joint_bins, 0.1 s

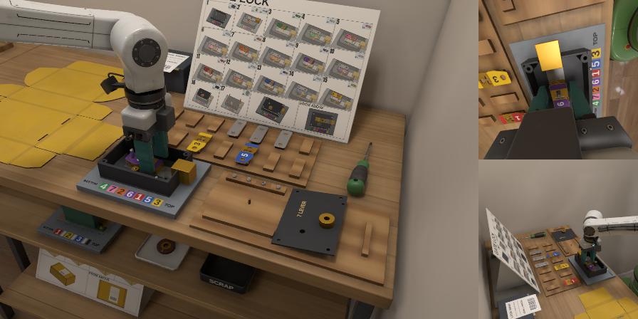R joints -79 63 115 105 -57 -75 50, 660 92 902, 0 -1 -100, -100 -7 0, 42. Torso joints 609. Base. Camera 155 -299 1368, 74 31 -60, 41 -91 4

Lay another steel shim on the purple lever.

133 126 118 127 126 120 113 103 128 128 128 128
